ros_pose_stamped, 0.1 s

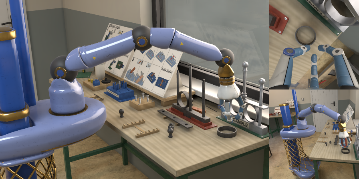R 625 -349 88, 12 -7 -99, 13 -99 8, 26, tips 0 -21 147, 18 11 146, -18 11 147. Base. Camera -398 -1481 710, 44 84 -31, 88 -47 -5
pose: {position: {x: 0.6248, y: -0.3492, z: 0.0880}, orientation: {x: 0.995, y: 0.066, z: 0.058, w: 0.037}}
gripper: {position: 0.0265}
thumb: {thumb_x: 0.0000, thumb_y: -0.0213, thumb_z: 0.1466}
index: {index_x: 0.0181, index_y: 0.0107, index_z: 0.1465}
middle: {middle_x: -0.0184, middle_y: 0.0110, middle_z: 0.1469}
base: {forward: 0.0000, left: 0.0000, turn_left: 0.000}

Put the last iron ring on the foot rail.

pose: {position: {x: 0.6305, y: -0.3507, z: 0.0657}, orientation: {x: 0.995, y: 0.066, z: 0.059, w: 0.038}}
gripper: {position: 0.0259}
index: {index_x: 0.0173, index_y: 0.0103, index_z: 0.1469}
base: {forward: 0.0001, left: 0.0000, turn_left: 0.000}
